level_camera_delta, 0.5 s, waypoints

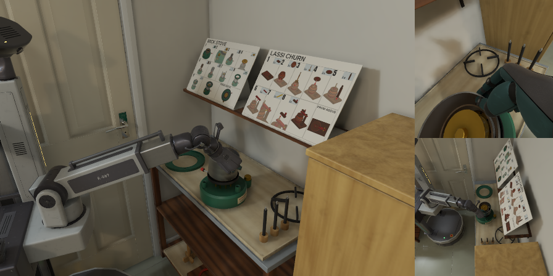R 95 646 1088, 18 71 68, 78 31 -54, 0, tips 18 41 121, 23 53 121, 8 52 122, -8 28 64, -18 31 56. Base. Camera 845, -1 43 90, 100 3 0

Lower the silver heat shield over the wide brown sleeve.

R501489499500500500500t503530482i499492497m497486492r500500499l501500500 B500500500
